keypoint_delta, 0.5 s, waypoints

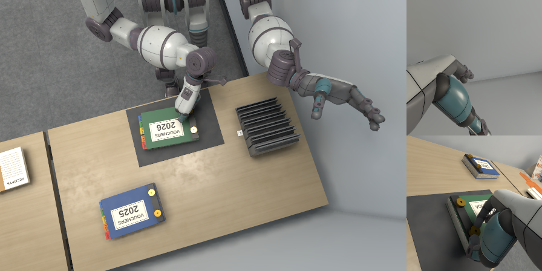R -51 1144 321, 0 100 -3, -59 -3 -81, 8, tips 24 38 133, 27 77 135, 9 56 78. L 341 665 174, -7 -56 -83, -100 -2 10, 119, tips 21 14 152, 30 -130 154, 6 -130 154. Base. Camera 1189, 1 98 19, 100 -1 0

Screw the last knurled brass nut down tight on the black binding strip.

R498500501488500508513499489t500497500i499503500m500500501 L499500500500500500500499500t500500500 B500500500
